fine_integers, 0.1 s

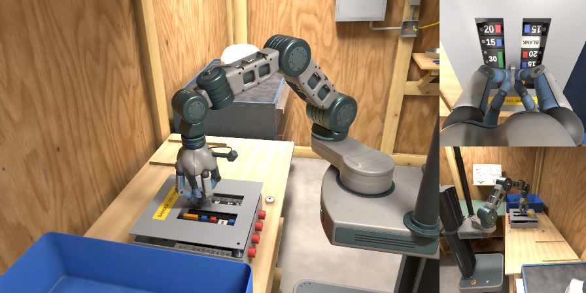R 492 193 135, 0 -1 -100, 71 70 -1, 12, tips 0 -15 156, 16 0 156, 0 16 156, -15 0 157. Base. Camera 202 931 704, 26 -84 -47, -96 -26 -6
49197,19330,13521,12065,28982,-115,1153,0,-1491,15607,1562,0,15635,0,1562,15611,-1517,0,15655,0,0,0

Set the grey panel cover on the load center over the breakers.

49231,19240,13210,11912,28967,-40,0,0,1472,13534,-2634,0,11941,0,-2614,12121,2750,0,11969,0,0,-1
